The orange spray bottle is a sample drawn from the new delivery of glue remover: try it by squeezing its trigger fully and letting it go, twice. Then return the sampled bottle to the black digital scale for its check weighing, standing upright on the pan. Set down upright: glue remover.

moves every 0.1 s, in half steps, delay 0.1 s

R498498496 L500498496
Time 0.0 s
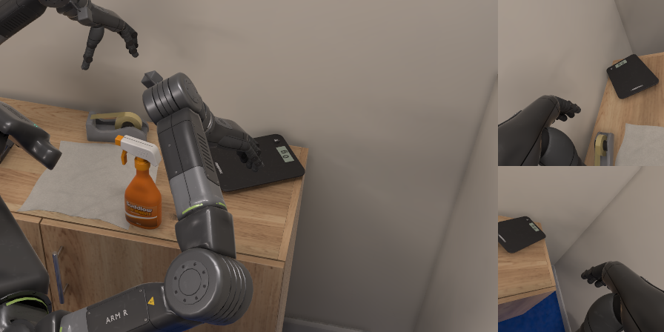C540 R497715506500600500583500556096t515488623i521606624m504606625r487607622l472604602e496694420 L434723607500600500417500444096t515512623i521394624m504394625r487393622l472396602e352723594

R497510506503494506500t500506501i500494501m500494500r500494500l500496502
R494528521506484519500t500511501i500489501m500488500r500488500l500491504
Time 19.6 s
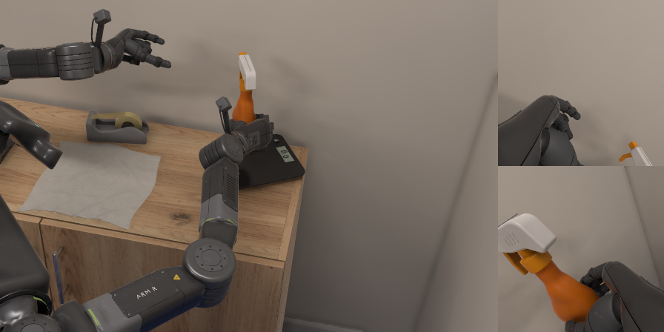C540 R512761602476541588596499527044t515518624i521577625m504577626r487577622l473572609e493749475 L462717606591536521523499403055t515501624i515406625m506457574r491460566l478461560e359731597

R508532497498502498500e493510505 L494494499
R500512496e495498506
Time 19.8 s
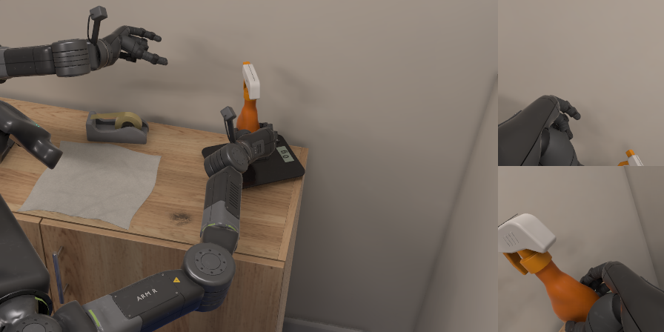C540 R514767602476541588596499527044t515518624i521577625m504577626r487577622l473572609e493752475 L461716606591536521523499403055t515501624i515406625m506457574r491460566l478461560e357731596

R498500496500500500500e498496504 L498496496
hold
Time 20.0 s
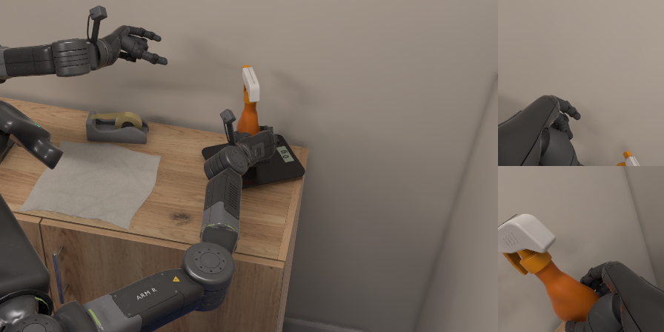C540 R514768602476541588596499527044t515518624i521577625m504577626r487577622l473572609e493752475 L461716607591536521523499403055t515501624i515406625m506457574r491460566l478461560e357731596

hold
hold
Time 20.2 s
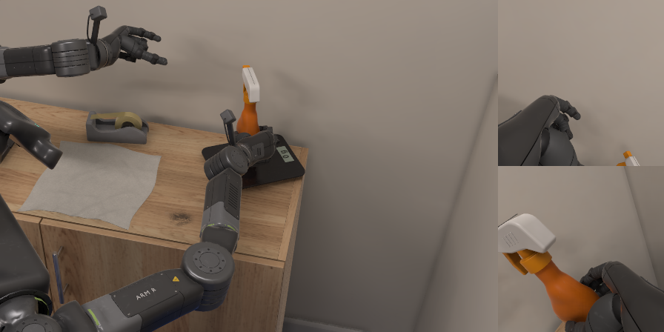C540 R514768602476541588596499527044t515518624i521577625m504577626r487577622l473572609e493752475 L461716606591536521523499403055t515501624i515406625m506457574r491460566l478461560e357731596

hold
R499492494 L500498498
L500500498
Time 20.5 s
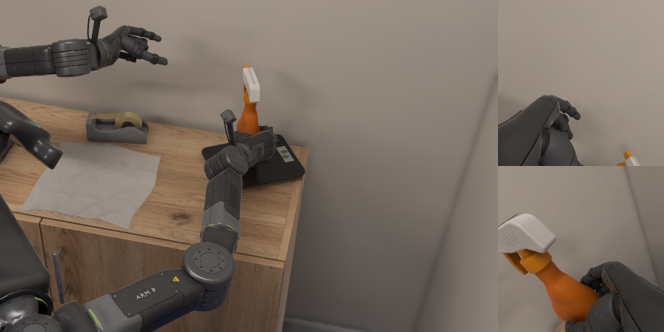C540 R514768602476541588596499527044t515518624i521577625m504577626r487577622l473572609e493752475 L461716607591536521523499403055t515501624i515406625m506457574r491460566l478461560e357731596

Rt503534490m500488496l499500500
hold
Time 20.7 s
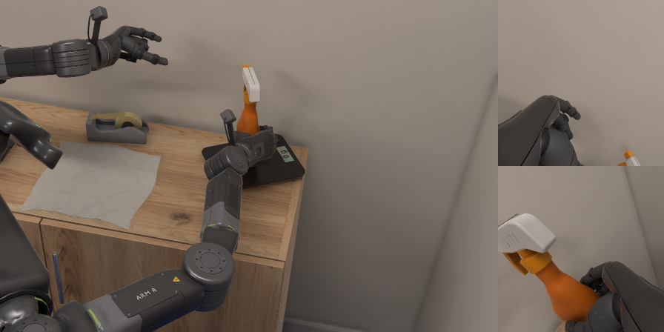C540 R514768602476541588596499527044t515518625i521577625m504577626r487577622l473572609e493752475 L461716607591536521523499403055t515501624i515406625m506457574r491460566l478461560e357731596

hold
R498504496502500500500
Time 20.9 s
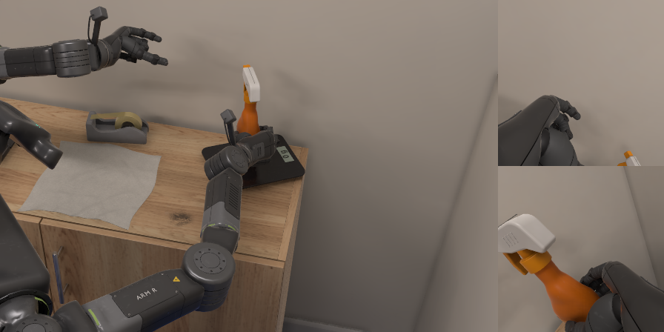C540 R514768602476541588596499527044t515518625i521577625m504577625r487577622l472572609e493752475 L461716607591536521523499403055t515501624i515406625m506457574r491460566l478461560e357731596

R499512494504500502500
R499516494
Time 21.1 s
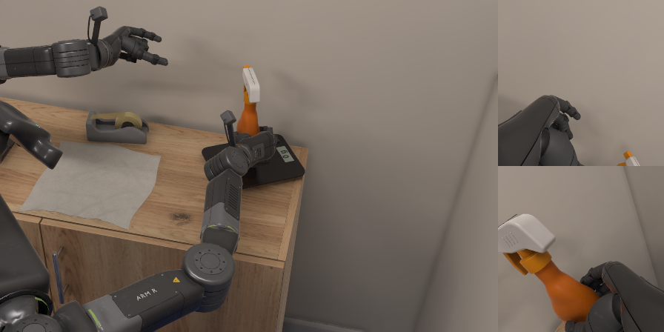C540 R514769602476540588596500527044t515518625i521577625m504577625r487577622l472572609e493753474 L461716607591536521523499403055t515501624i515406625m506457574r491460566l478461560e357731596

R501514494
R498510496
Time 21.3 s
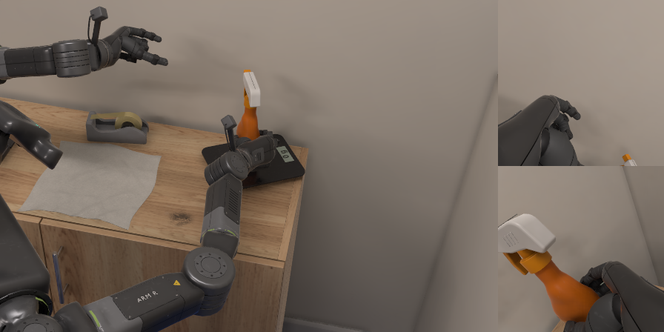C540 R514771602476540588596500527044t515518625i521577625m504577625r487577622l472572609e493755474 L461716607591536521523499403055t515501624i515406625m506457574r491460566l478461560e357731596

R498506496
hold
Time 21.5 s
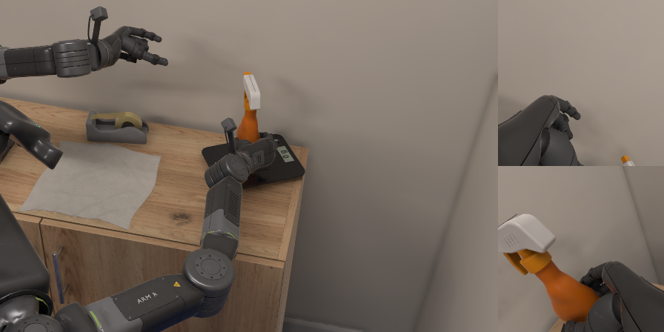C540 R514773602476540588596500527044t515518625i521577625m504577625r487577622l472572609e493756474 L461716607591536521523499403055t515501624i515406625m506457574r491460566l478461560e357731596

R498498496
hold
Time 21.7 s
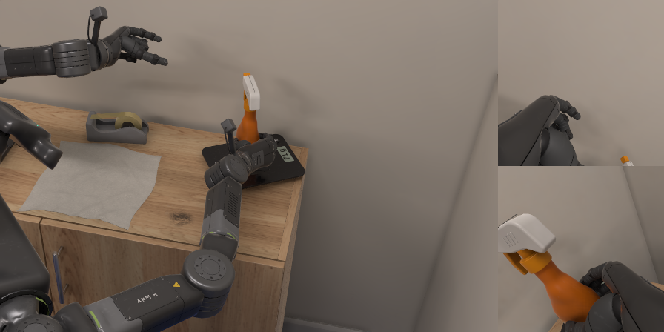C540 R514773602476540589596500527044t515518625i521577625m504577625r487577622l472572609e493756474 L461716607591536521523499403055t515501624i515406625m506457574r491460566l478461560e357731596

hold
R500498496t501518496i500490498m500494498r500498500l501500500
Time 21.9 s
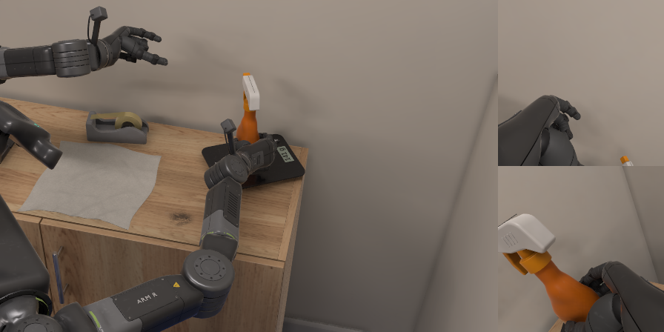C540 R514773602476540589596500527044t515518625i521577625m504577625r487577622l472572609e493756474 L461716607591536521523499403055t515501624i515406625m506457574r491460566l478461560e357731596

Rt499500500i499500500m500499500r500499500l500499500
R501498494t500499500i500501500m500501500r500501500l500501500
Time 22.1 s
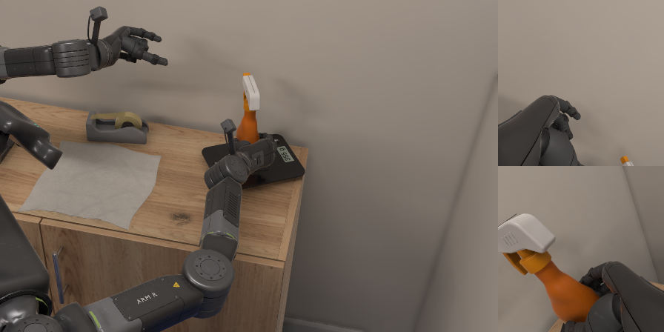C540 R514773602476540589596500527046t515516625i521577625m504578625r487577622l472572609e493756474 L461716607591536521523499403055t515501624i515406625m506457574r491460566l478461560e357731596

Rt500499500i500502500m500502500r500502500l499502500
R499496494t500499500i500502500m500502500r500503500l500503500
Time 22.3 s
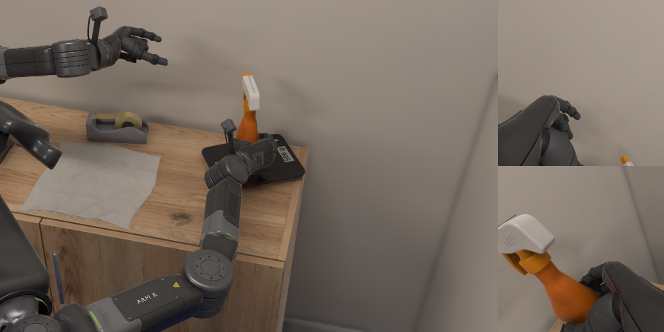C540 R514773602476540588596500527049t515515625i521579625m504579626r487578622l472573609e493756474 L461716607591536521523499403055t515501624i515406625m506457574r491460566l478461560e357731596

R501496492t500498500i500503500m500503500r500503500l500504500
R504492484t500491500i500508500m500508500r500508500l500513500
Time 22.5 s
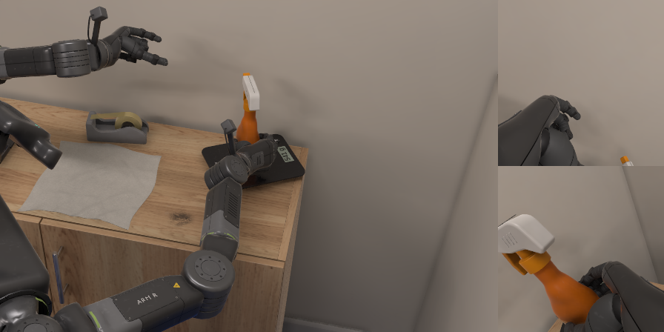C540 R514773601476540588596500527051t515514625i521580625m504580626r487580622l472575609e493756474 L461716607591536521523499403055t515501624i515406625m506457574r491460566l478461560e357731596

R505488474t500488500i500512500m500512500r500512500l501514500
R509478455t500486500i500515500m500515500r500515500l501514498
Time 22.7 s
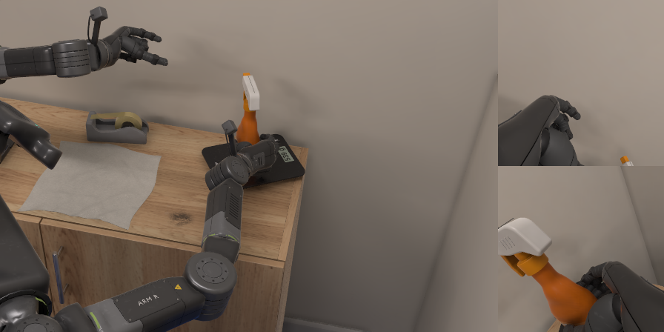C540 R515772599476540588596500526066t515507625i521588625m504587626r487587622l472587610e495756471 L461716607591536521523499403055t515501624i515406625m506457574r491460566l478461560e357731596

R515468435t500487500i500512501m500514500r500513500l501511496
R520462420i500507500m500508500l499509496
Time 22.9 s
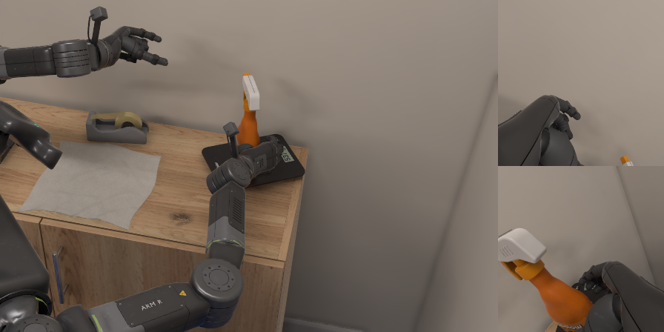C540 R517769593476540589597500526085t515498625i521598626m504597626r487597622l473593608e499755465 L461716607591536521523499403055t515501624i515406625m506457574r491460566l478461560e357731596

R521460416m500502500
R518464423i500500499l499505498
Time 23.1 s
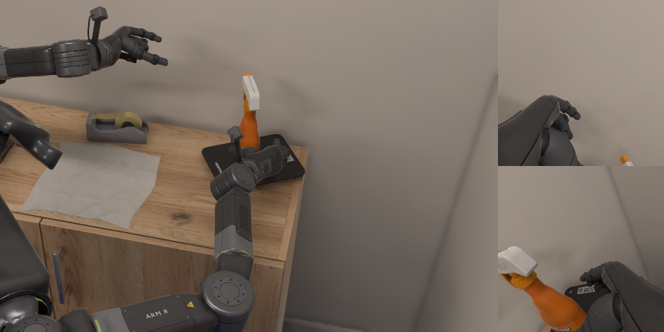C540 R519765584476540589597500526090t515494625i521597627m504600626r487600622l473596607e504754456 L461716606591536521523499403055t515501624i515406625m506457574r491460566l478461560e357731596

R514470439i500502499
R509480457
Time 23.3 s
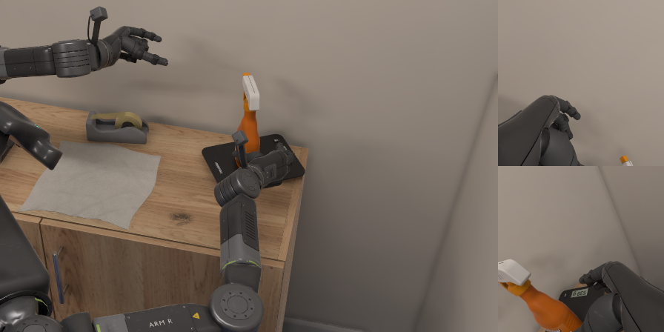C540 R521762577476540589597500526089t515494625i521596627m504600626r487600622l472598605e507752450 L461716606591536521523499403055t515501624i515406625m506457574r491460566l478461560e357731596

R505486472
R501492486i500504498
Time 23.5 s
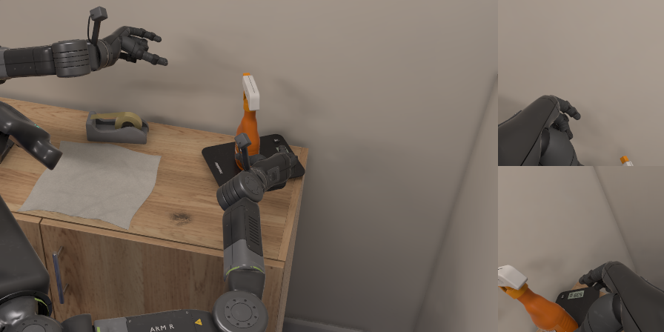C540 R521761574476540589596500526088t515494625i521595627m504600626r487600622l472599605e508752447 L461716607591536521523499403055t515501624i515406625m506457574r491460566l478461560e357731596

hold
hold
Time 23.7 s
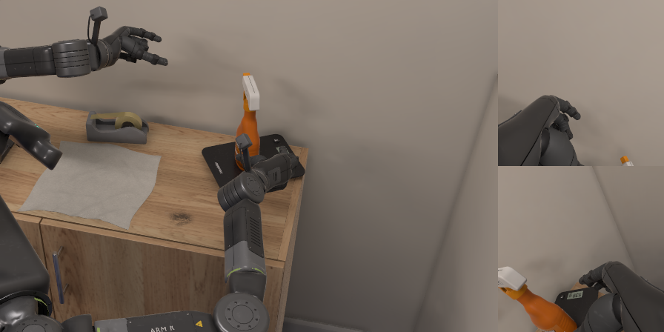C540 R522761574476540589596500526088t515494625i520595627m504600626r487600622l472599605e508752447 L461716607591536521523499403055t515501624i515406625m506457574r491460566l478461560e357731596

hold
hold
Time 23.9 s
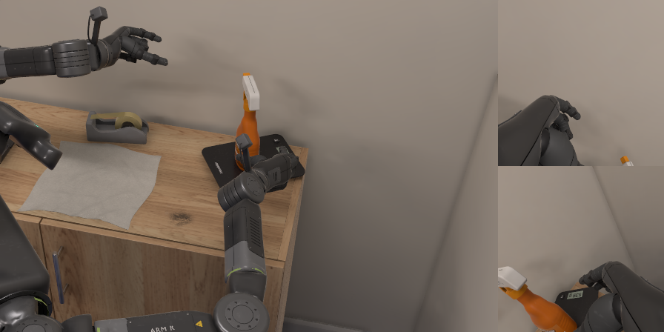C540 R522761574476540588596500527088t515494625i520595627m504600626r487600622l472599605e508751446 L461716607591536521523499403055t515501624i515406625m506457574r491460566l478461560e357731596

hold
R500498498
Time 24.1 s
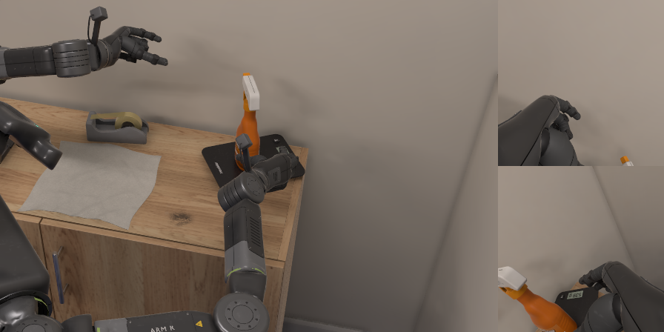C540 R522761574476540588596500527088t515494625i520595627m504600626r487600622l472599605e508751446 L461716607591536521523499403055t515501624i515406625m506457574r491460566l478461560e357731596

hold
hold
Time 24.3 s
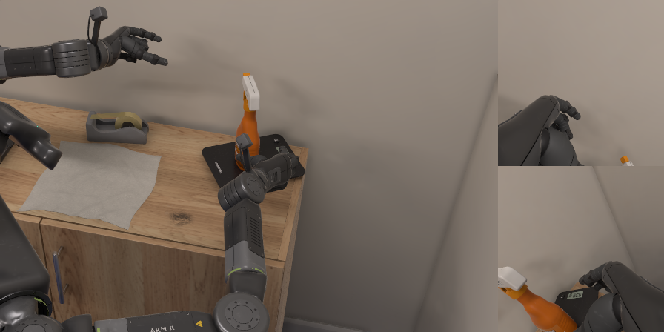C540 R522761574476540588596500527088t515494625i520595627m504600626r487600622l472599605e508751447 L461716607591536521523499403055t515501624i515406625m506457574r491460566l478461560e357731596

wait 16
Ri501504498
Ri501504498
Ri500504498
hold
Ri500505498
done
